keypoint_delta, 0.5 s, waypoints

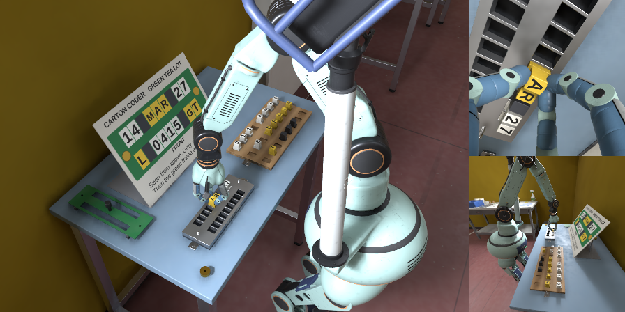R -75 1003 830, -2 100 0, -86 -2 51, 10, tips 0 -26 147, 6 4 146, -6 4 146. Base. Camera 1049, 0 71 71, 100 0 0

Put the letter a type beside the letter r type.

R500506500491500505509500495t500511496i490492494m509493494 B499500500
